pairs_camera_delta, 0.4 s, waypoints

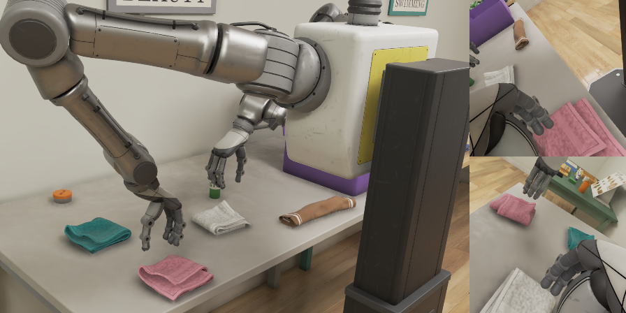R -14 69 1531, 0 96 29, -76 19 -62, 50, tips 13 18 134, 25 84 135, 7 84 136, -11 85 132. L -166 192 1199, -11 98 15, -64 5 -77, 63, tips 12 -11 134, 25 -90 136, 7 -91 135, -12 -92 131. Base. Camera 667, 7 -95 -31

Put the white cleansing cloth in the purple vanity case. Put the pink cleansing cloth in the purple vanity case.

R: position x=-31 y=+7 z=-23 rotation rx=+2.9 ry=+1.2 rz=-3.0 grip=+7 thumb thumb_x=-1 thumb_y=-4 thumb_z=+0 index index_x=+0 index_y=+3 index_z=+0 middle middle_x=+0 middle_y=+3 middle_z=+0 ring ring_x=+0 ring_y=+4 ring_z=+0 | L: grip=+1 thumb thumb_x=+0 thumb_y=+0 thumb_z=+0 index index_x=+0 index_y=+0 index_z=+0 middle middle_x=+0 middle_y=+0 middle_z=+0 ring ring_x=+0 ring_y=+0 ring_z=+0 | base forward=+0 left=+0 turn_left=+0.0
